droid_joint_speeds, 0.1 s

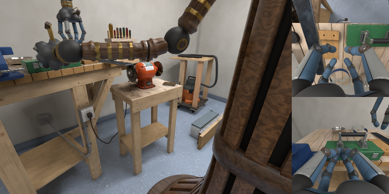R joints -29 26 -38 70 -66 -57 -141, 739 299 1056, 98 14 -12, 2 -71 -70, 0, tips 0 -8 178, 8 2 179, -1 12 179, -12 -1 179. L joints 10 75 -69 45 64 -93 -6, 896 105 1124, 0 0 -100, -80 60 0, 44, tips 0 31 179, 32 0 179, 0 -32 179, -31 0 179. Torso joints 531. Base. Camera -87 421 1123, 67 -64 -39, -69 -72 -1

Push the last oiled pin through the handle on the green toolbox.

[0.00, 0.02, 0.00, -0.03, 0.00, 0.01, 0.01, 1.00, 0.000, 0.000, 0.000, 0.000, 0.000, 0.000, 0.000, 0.000, 0.000, 0.000, 0.000, 0.000, 0.00, 0.00, 0.00, 0.00, 0.00, 0.00, 0.00, 0.78, 0.000, 0.000, 0.000, 0.000, 0.000, 0.000, 0.000, 0.000, 0.000, 0.000, 0.000, 0.000, 0.000, 0.000, 0.000, 0.00]
